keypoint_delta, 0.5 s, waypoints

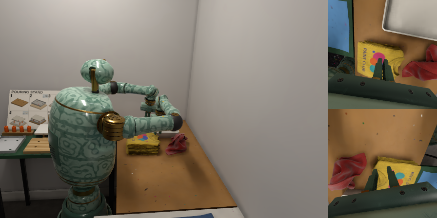R 8 708 1510, -8 100 0, -87 -7 -48, 26. L -74 694 1663, -14 99 -4, 98 14 10, 4. Base. Camera 878, 2 34 94, 100 -7 0

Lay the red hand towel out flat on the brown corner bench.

R546521490509496526517504488 L500500500504501501496500500 B500500500
